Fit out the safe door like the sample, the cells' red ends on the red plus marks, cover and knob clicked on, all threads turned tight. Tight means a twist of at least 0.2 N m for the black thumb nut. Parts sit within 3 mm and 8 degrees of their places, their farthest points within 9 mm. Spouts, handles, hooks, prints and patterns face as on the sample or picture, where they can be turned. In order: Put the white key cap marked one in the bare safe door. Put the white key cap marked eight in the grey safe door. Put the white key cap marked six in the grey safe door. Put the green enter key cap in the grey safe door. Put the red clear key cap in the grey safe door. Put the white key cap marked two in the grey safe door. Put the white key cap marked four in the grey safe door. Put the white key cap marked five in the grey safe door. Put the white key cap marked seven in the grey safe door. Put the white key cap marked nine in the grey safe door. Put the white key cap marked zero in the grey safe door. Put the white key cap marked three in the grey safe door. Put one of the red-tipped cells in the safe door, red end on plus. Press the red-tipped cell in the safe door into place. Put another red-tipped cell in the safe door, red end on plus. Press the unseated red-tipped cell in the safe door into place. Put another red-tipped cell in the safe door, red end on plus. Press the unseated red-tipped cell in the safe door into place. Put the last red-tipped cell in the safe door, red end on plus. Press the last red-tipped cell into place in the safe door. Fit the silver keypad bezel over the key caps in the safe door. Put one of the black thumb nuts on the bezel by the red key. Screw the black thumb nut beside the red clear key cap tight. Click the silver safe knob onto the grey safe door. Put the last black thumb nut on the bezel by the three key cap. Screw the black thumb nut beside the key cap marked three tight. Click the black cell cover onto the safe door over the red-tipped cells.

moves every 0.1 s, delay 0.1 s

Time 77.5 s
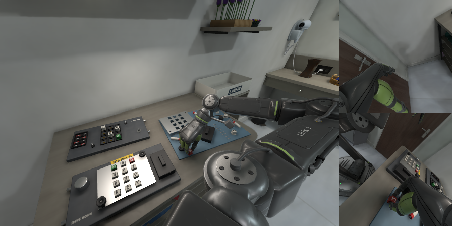C535 R523615335499600500416499446006t515531625i516560627m506543574r490541566l479539560e599552307 L362566188500600500581500441096t515512623i521394624m504394625r487393622l472396602e413563123 E446535

Rm500500497r500500497l501501497
R499498501i501490497m500500497r500500497l501501497
R499494501m500500497r500500497
R498488501m500500497r500500497l500500498
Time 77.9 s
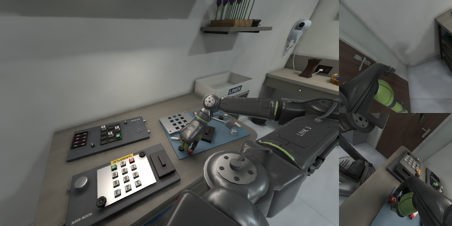C535 R523615335499600500416499446005t515531624i516559625m506544571r490541562l479540556e599552307 L362566188500600500581500441096t515512623i521394624m504394625r487393622l472396602e413563123 E446535

R496480501m500500497r500500497l500500498
R487475502
R475474503500501499500t502511497i502489496m500500497r500501497l500501498
R461480506500502499500
